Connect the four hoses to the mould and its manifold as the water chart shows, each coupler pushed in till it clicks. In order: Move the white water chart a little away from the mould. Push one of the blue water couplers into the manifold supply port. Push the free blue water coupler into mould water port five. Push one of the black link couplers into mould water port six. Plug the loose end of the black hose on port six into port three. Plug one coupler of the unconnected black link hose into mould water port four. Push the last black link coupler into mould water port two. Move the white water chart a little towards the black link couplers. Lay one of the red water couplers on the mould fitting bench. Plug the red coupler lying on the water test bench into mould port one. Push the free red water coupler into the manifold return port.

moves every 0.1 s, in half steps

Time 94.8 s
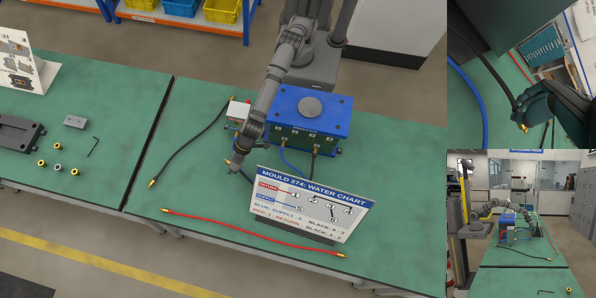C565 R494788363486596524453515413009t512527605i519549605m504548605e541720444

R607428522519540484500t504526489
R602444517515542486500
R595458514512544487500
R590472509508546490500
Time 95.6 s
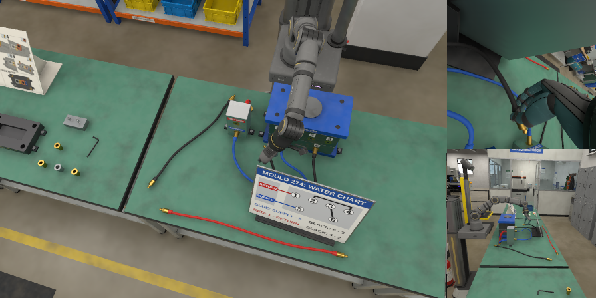C565 R525778366513593533419529449010t512526605i519549605m504548605e556717443

R586502502500548500500t502521492
R582506502502546498500t502520493
R578510501501542494500
R572512503500540484500
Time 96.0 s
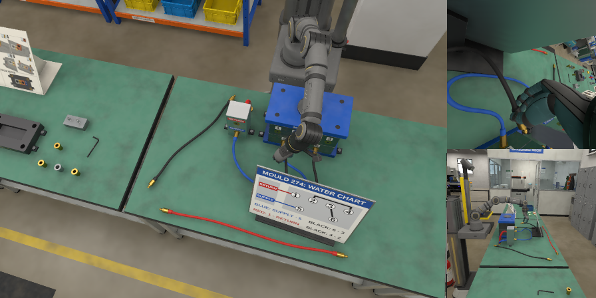C565 R539779366522593529409531471010t512526605i519549606m504548605e562719441

R568514503499538478500
R562514505500536484500
R560514503503534493500
R564518502505534495500
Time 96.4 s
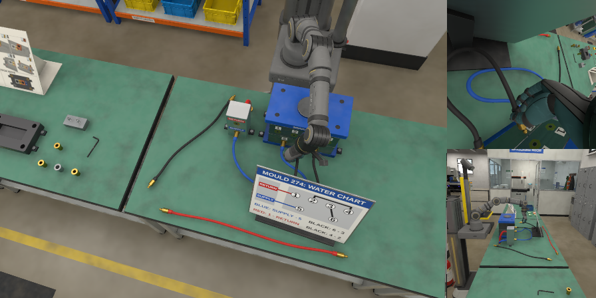C565 R550781367535591523408538490010t512526605i519549605m504548605e564721440

R564520502507534492500
R546514502506524490500t503522492
Rt503524491i497485494m500492496
Rt503522492i498486495m500493497
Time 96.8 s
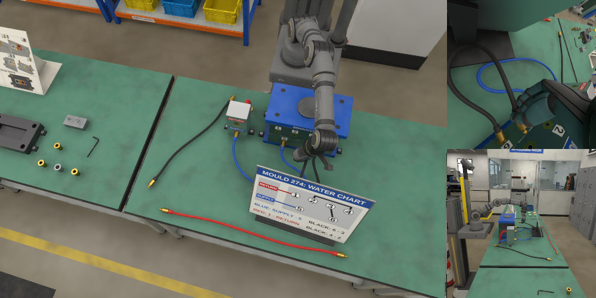C565 R558783367541589521409542503010t512526605i517549606m504548605e566725437

Rt502520493i499487495
R498500500
R498500500500500500500
hold
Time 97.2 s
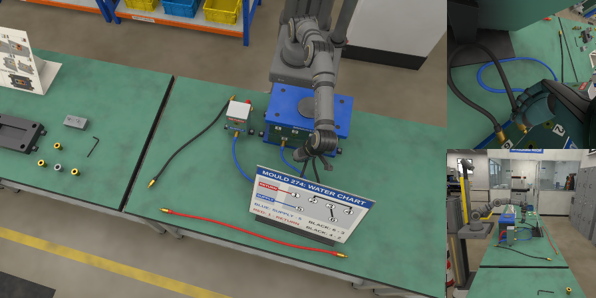C565 R558784367542588521409542504010t512526605i519549606m504548605e566726437

R500498510496502501500
R506500527488502503500
R509500541486502503500
R509500543t502522492
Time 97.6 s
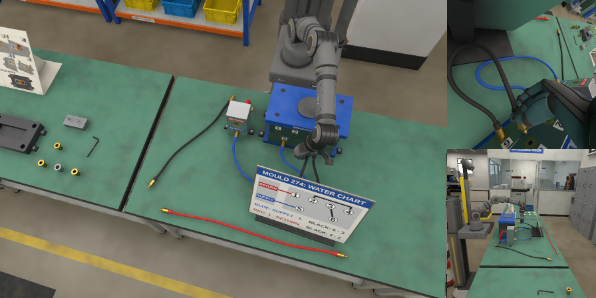C565 R559784371541590516409541502010t512526605i519549606m504548605e568718442

R506498536t503524491i497485494m500492497
R504498526t503526489i497484493m500491496
R505498521t502521493i498487495m500493497
R504498518
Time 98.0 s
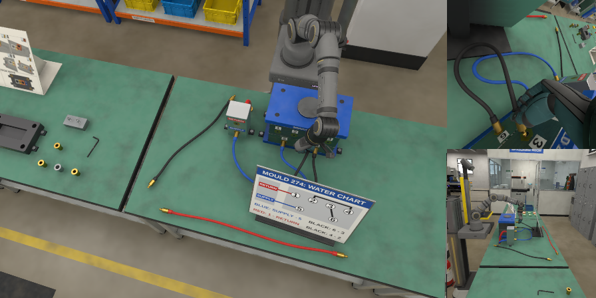C565 R560784375541590515409541502010t513526605i516549606m503547605e569712447

R501500514
hold
Rt502523491i500485494m501493497
Rt502526490i499483493m501492496
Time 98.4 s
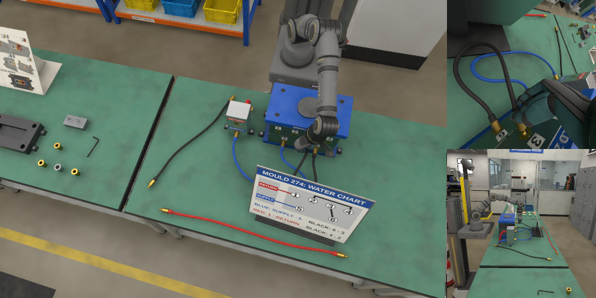C565 R560784376540590515409541502009t514526605i518549606m504547606e569711448

R503498503500498500500t502528488i499481492m500491496
hold
hold
hold
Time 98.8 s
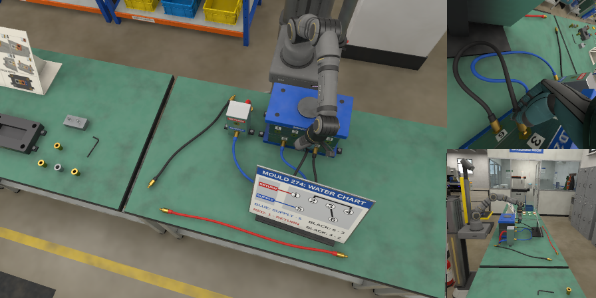C565 R560784376540590515409540501009t512527605i513550606m502548606e569711448

hold
hold
R504498507t504531486i503478491m502489495
R505500513t505535482i503475488m502488494
R506500519t505536481m502487493
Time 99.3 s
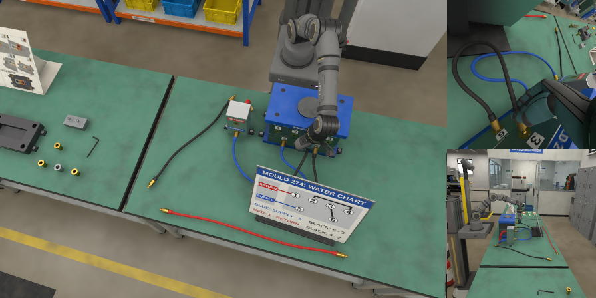C565 R560784377540590515409540501009t513528605i516550606m503548606e569710448

R507500521i500474487
R507500521
R509500525
R509500525
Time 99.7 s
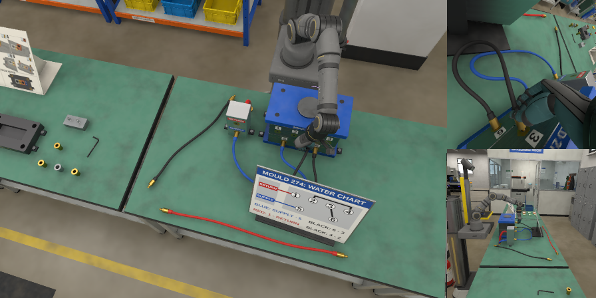C565 R560784378540591514408540501008t515528605i518550606m504548606e569709450

R510500526
R510500526
R510500526
hold
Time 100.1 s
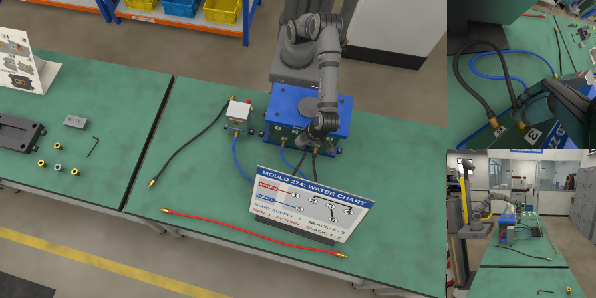C565 R561784379540591514408540501008t517529605i519551607m505549606e570707452

R509502523
R506502511
R502502500
R502502498
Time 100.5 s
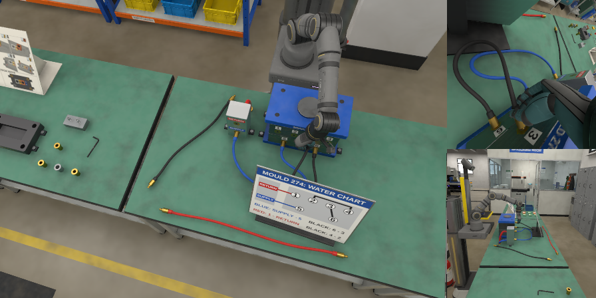C565 R561784379540591514408540501008t516529605i519551607m505549606e570708451

hold
hold
hold
hold
R505500511
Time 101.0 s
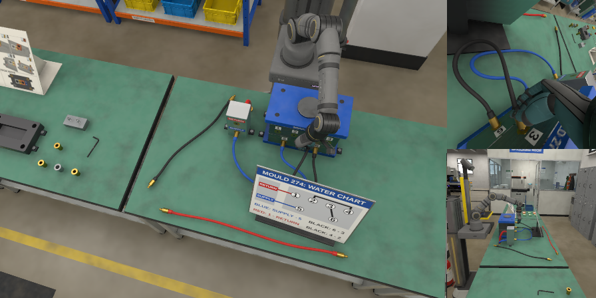C565 R561784378540590515409540501008t515529605i518551606m504549606e570709450

R506500519
R508502525
R508502529
R511502530
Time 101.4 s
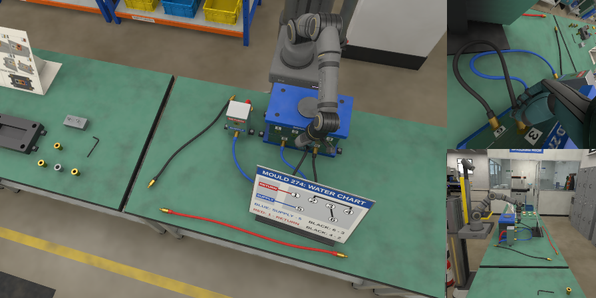C565 R561784379540591514408540500008t517529605i519551607m504549606e570708451

R511500532
hold
hold
hold
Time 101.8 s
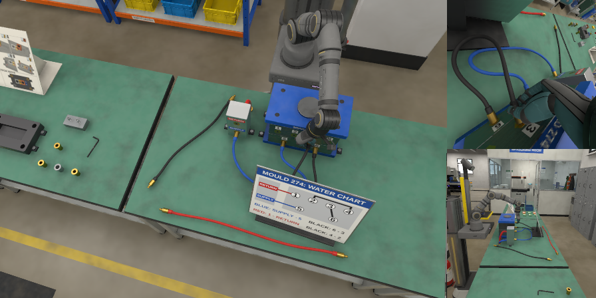C565 R562784381540591514408540501007t523531604i518551607m504549606e570706453

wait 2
R503500505
R500500500
R500500500
hold
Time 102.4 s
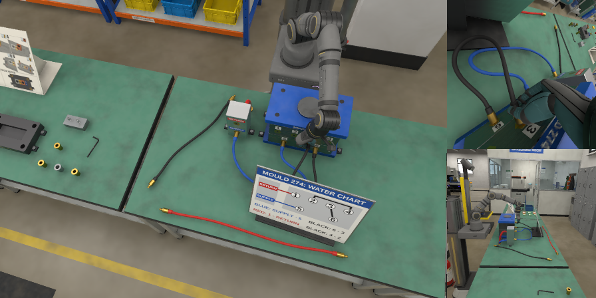C565 R562784381540590515409540501007t523531604i518551606m504549606e570707452

hold
hold
R498498502500500500500
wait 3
R498498500500500500500
Rt496532482
hold
hold
Rt498524489i499481492m500489495
Rt499507498i500494498m500497499
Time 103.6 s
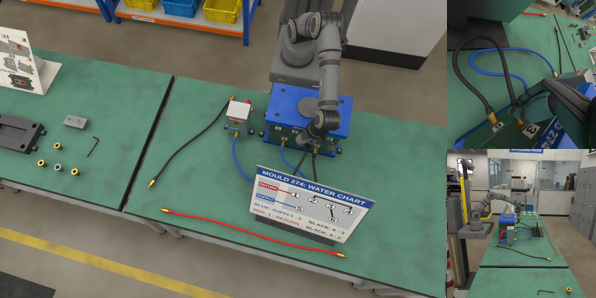C565 R561784381540590515408540500007t522530604i517551606m504549606e570707452

Rt500499500i501501500m500501500
Rt500499500i501501500
Rt500499500i500502500m500502500
Rt499499500i500502500m500502500
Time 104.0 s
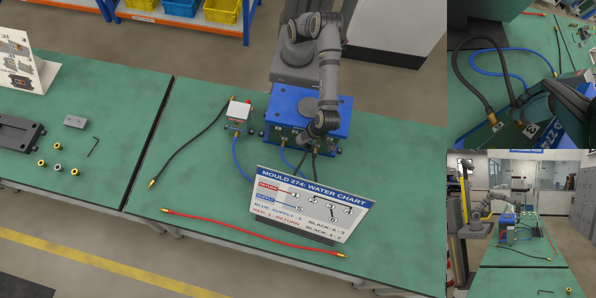C565 R561784381540590515408540500012t523527605i517554607m503551606e570707452

Rt497495499i500506499m501506499
Rt493492500m500507499
Rt492494500i500503499
Rt494497500m500502500
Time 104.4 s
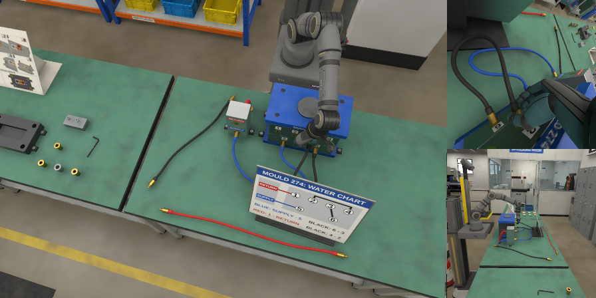C565 R561784381540590515408540500025t516521604i518558606m504558605e570707452

Rt496500500
hold
hold
R498502492506514499500t499500500
R495502485513524495500
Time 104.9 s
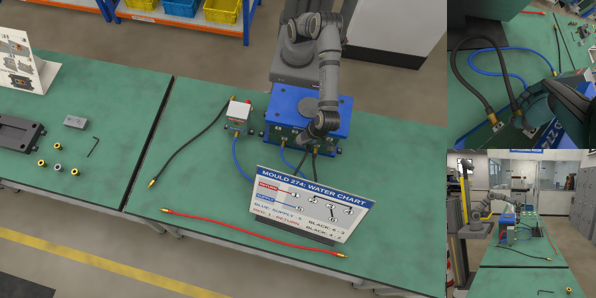C565 R561784380541590515409541504024t513521604i518558605m504558605e570708451

R493502477517534494500
R491502475517534494500
R494500483513524495500
hold
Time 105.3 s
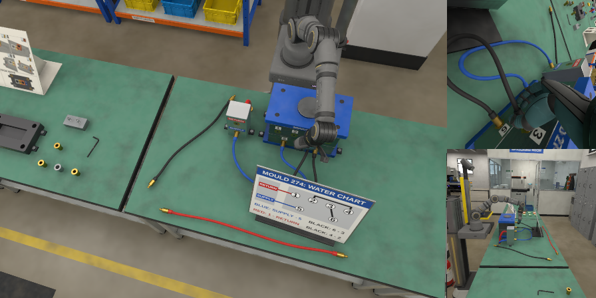C565 R561784377546587516412542523024t513521604i518558605m504558605e568716444

hold
R498500500500502500500
hold
hold
hold
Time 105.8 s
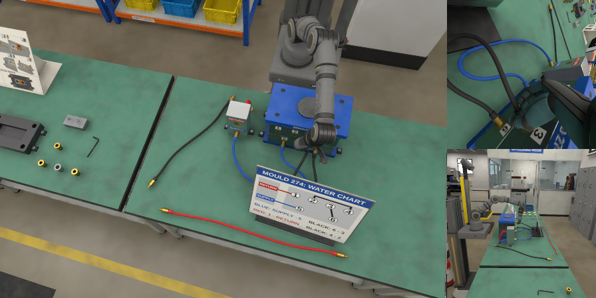C565 R561784377546587515413542525024t513521604i518558605m504558605e568717443

R498498500
R498498500500498498500t500502500i500497500m500497500
Rt500504500i500495500m500495500
R498498500t500504500i500495500m500495500
Rt500504500i500494500m499495500
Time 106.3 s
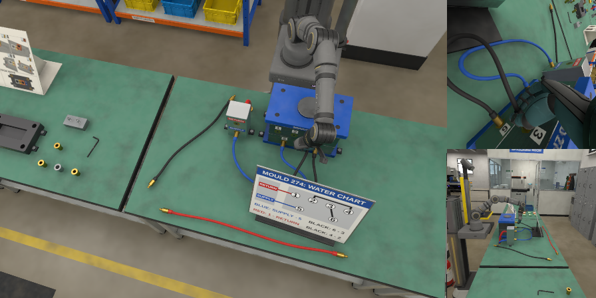C565 R561784377547587516413543524016t513525604i517553605m504553605e568717443

Rt500504500i500494500m499495500
Rt500504500i500494500m500495500
Rt499500500i500494500m500500499
Rt500499500i500493500
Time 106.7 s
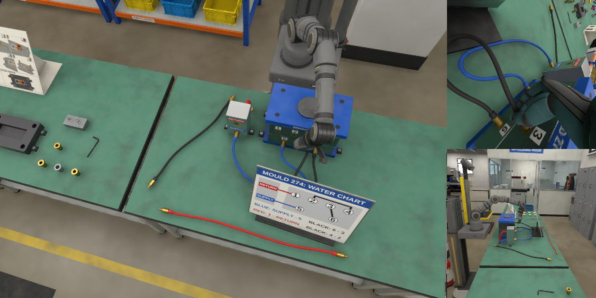C565 R560784377547587516413543524012t513525605i518548606m503551605e568717443

Ri500492499m500501499
Ri500491498
Rt500507499m500499500
Rt501516495i499488495m500496498
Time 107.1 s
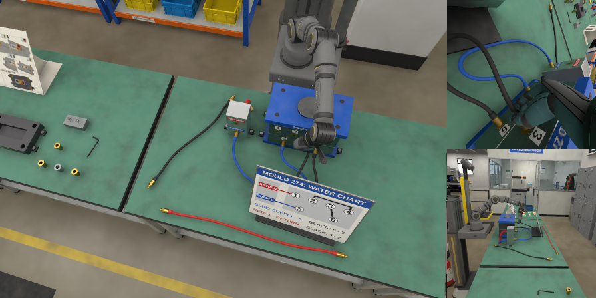C565 R560784377547587515413543524011t513524605i519545606m503551605e568717443

Rt502525491i498483492m500493497
Rt502527489i497481491m501493497
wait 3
Ri498480491m500495499
hold
Rt502526489m500495498
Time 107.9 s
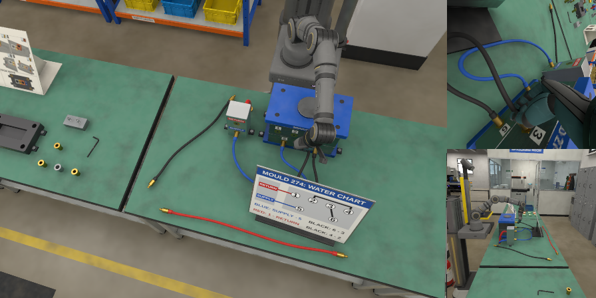C565 R560784377547587515413543524007t513526605i518544606m504547604e568717443

Rt502527489m500494498
R501500504t504534484i497475487m500492497
R504500507t504536482i497474486m500491496
R505500513i497474485
R508500517t504537481i496474485
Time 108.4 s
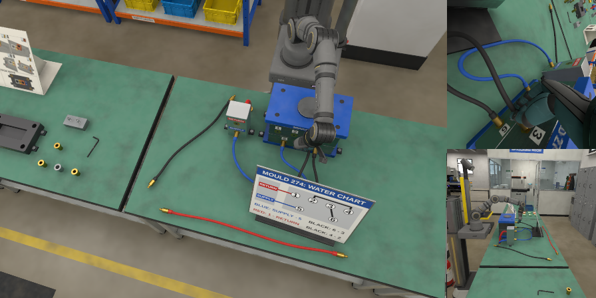C565 R560784377547587515413543524006t514526605i518544606m504546604e568716443

R509500521m500491495
R509502525
R509502525
R510502526
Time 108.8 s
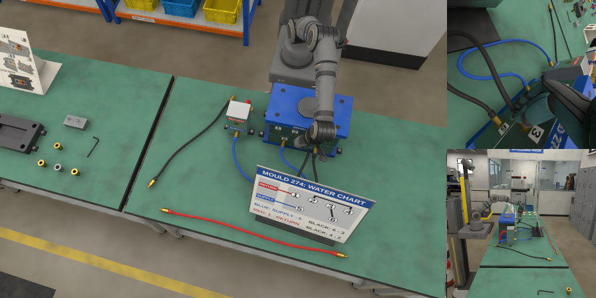C565 R560784378547587514413543524006t514527605i519544606m503547604e568714445

R510502526
R510502528
hold
hold
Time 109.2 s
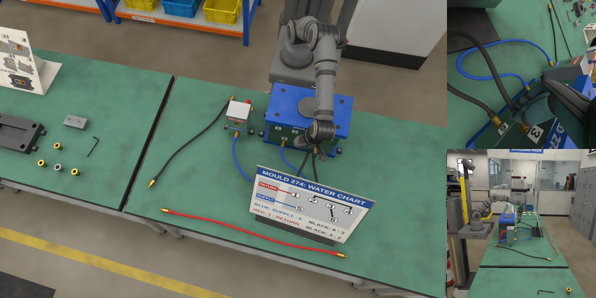C565 R560783378547587513413543524006t515527605i519544606m503547604e568713446

hold
hold
R508504510
R503504497
R503504495
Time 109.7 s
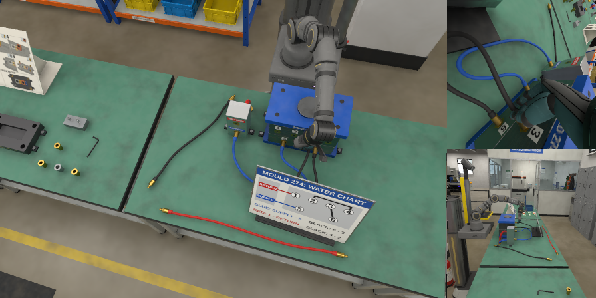C565 R560783378547587515413543524006t514527605i519544606m503547604e568714445

hold
hold
R502502500
hold
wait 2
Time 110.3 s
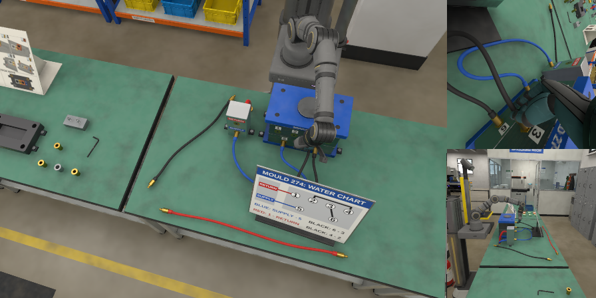C565 R560784377547587516413543524006t514527605i519544606m503547604e568716443

R502502498
R501502494
hold
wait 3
R500500498500500500500
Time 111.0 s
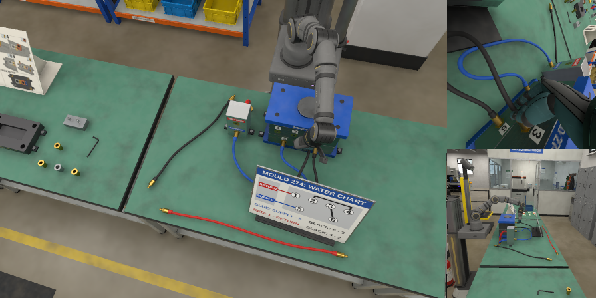C565 R561784377547587516413543524006t514527605i519544606m503547604e568717443

hold
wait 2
R498500500
hold
hold
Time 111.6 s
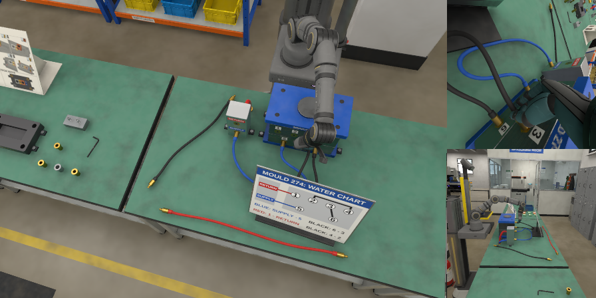C565 R560784377547587516413543524006t514527605i519544606m503547604e568717443

hold
Rt504535482i496474485
Rt502526489i497483492m501495498
Rt500508497i499501499m500504500
Rt499496500i499510499m500509501
Rt499495500i499511499m500509501
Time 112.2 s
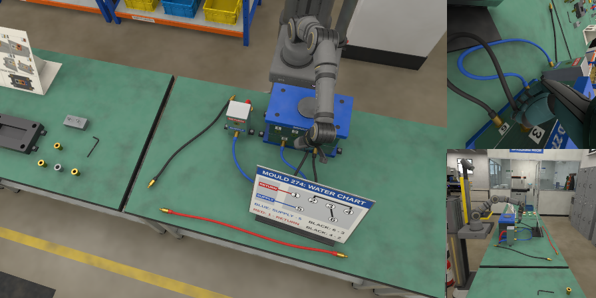C565 R561784377547587516413542524012t514527604i518551606m503553605e568717443

Rt498493500i499510498m501507501
Rt499496500i500505499m500502500
R500498500t500499500i500501500
Ri500499501m500499500
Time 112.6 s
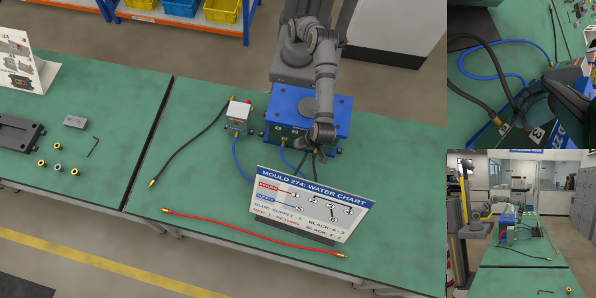C565 R561784377547587516413542524022t513522604i518557605m503557605e568717443

hold
Ri500499500
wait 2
R484476493t500497500i500504500m500504500
R473452488t500496500
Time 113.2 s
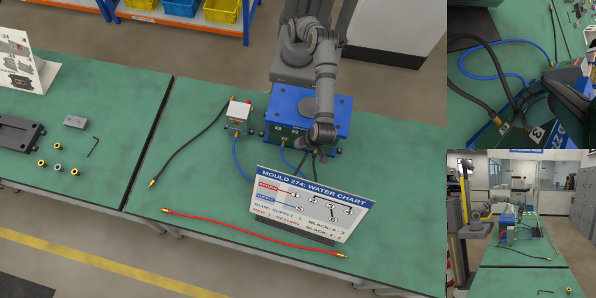C565 R560783377547587516413542524022t513522604i518557605m504557605e567717443

R464436485498494498500m500504500
R464438487495484497500
R463448492492474493500i500501500
R462456496488464492500
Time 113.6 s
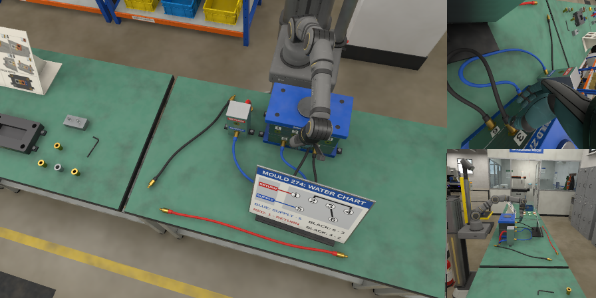C565 R555773374547587517412544517029t513519604i518560605m503561605e564717443

R457460501486458491500
R450464507484454493500
R441466513484454493500
R434468517485454495500
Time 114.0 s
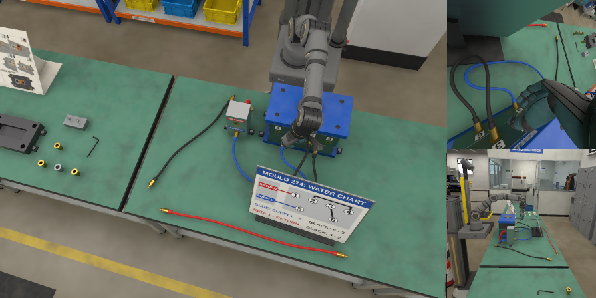C565 R547767375546586522413549491029t513518604i518561605m503561605e561711447

R425468521483454496500
R418470526483454496500
R409472532483454496500
R404474537483454498500
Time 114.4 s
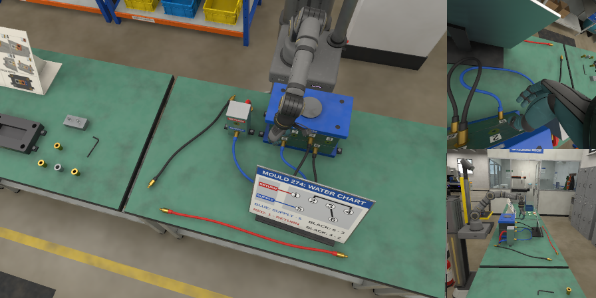C565 R534762379542587525420549464029t513518604i518561605m503561605e556705455

R398476541481454498500
R393478546479456498500
R391482553479456498500
R388486557480456500500
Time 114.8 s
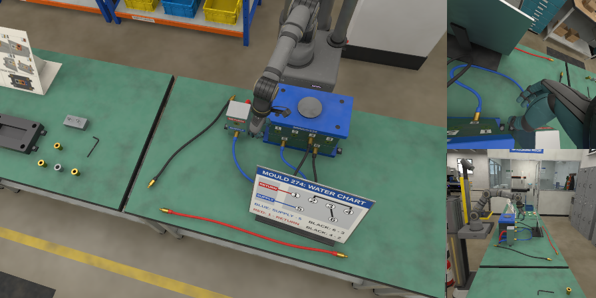C565 R517759386537589525433544440029t513518604i518561605m503561605e550700462

R390490559480454500500
R393496562480454500500
R396500566481456498500
R400506569481456498500
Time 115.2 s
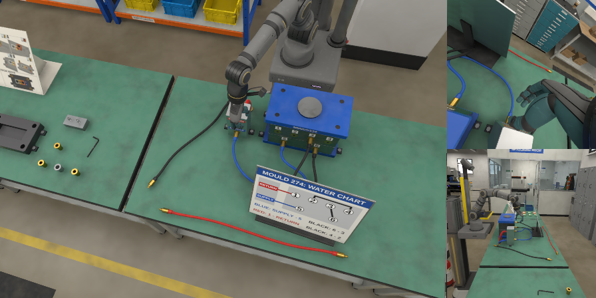C565 R499758396531592524451536421029t513518604i518561605m503561605e544699468

R409512569479456498500
R415516570479454498500
R425522570479454498500
R433526570479454498500
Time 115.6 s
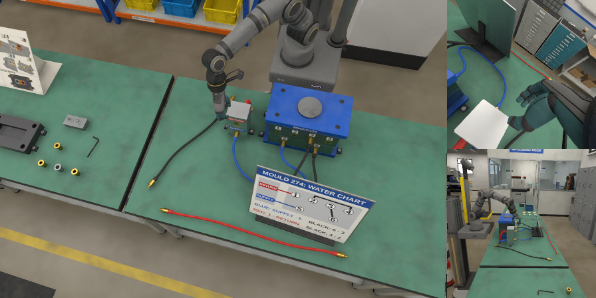C565 R485760408526594520474527407029t513518604i518561605m503561605e537700472

R443532568479456498500
R453536568479456496500
R463540565479456496500
R471544564479456496500
